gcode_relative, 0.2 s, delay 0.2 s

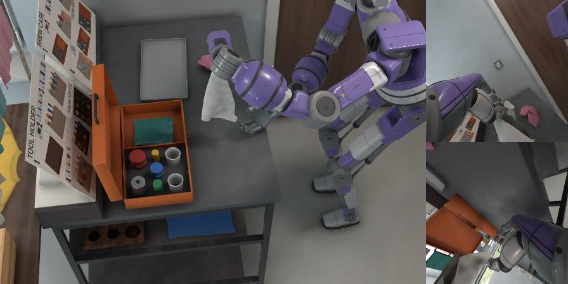R 478 96 877, 75 39 53, 47 24 -85, 41, tips 15 19 124, 21 75 126, 4 75 126, -13 74 122. L 560 92 1198, 1 -41 -91, -3 91 -41, 0, tips 16 -35 123, 23 -49 125, 4 -45 124, -13 -47 122. Base. Camera 720 1358 2507, -6 -58 -81, -99 12 -2

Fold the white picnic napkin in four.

T1 G91 G1 X10.1 Y4.6 Z8.7 A0.0 B0.0 C0.0 S40.8
